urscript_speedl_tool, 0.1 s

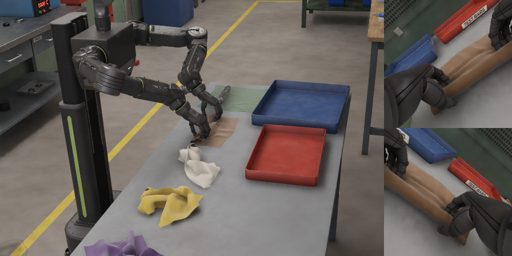R -16 920 1898, 5 99 11, 95 -2 -31, 29, tips 13 19 105, 18 60 106, 4 60 106, -11 60 102, -23 61 92. L 31 921 2038, -2 99 -12, -95 2 30, 29, tips 12 -19 105, 17 -60 105, 3 -61 105, -11 -60 102, -23 -62 92. Base. Camera 1757, -2 43 90, 100 5 0

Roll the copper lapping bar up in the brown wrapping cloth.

speedl(in_tool([0.001, 0.003, -0.003, 0.00, 0.00, 0.00]), a=5) # right
rq_move(154) # right
set_thumb([-0.002, -0.024, 0.000]) # right
set_index([0.000, 0.024, 0.000]) # right
set_middle([0.000, 0.021, -0.002]) # right
set_ring([0.000, 0.023, 0.001]) # right
set_little([0.004, 0.023, 0.000]) # right
speedl(in_tool([0.000, 0.000, 0.000, 0.00, 0.00, 0.00]), a=5) # left
rq_move(153) # left
set_thumb([0.008, 0.019, 0.000]) # left
set_index([0.000, -0.024, 0.000]) # left
set_middle([0.000, -0.024, 0.000]) # left
set_ring([0.000, -0.024, 0.000]) # left
set_little([-0.001, -0.024, 0.000]) # left
set_base([0.000, 0.000, 0.00])
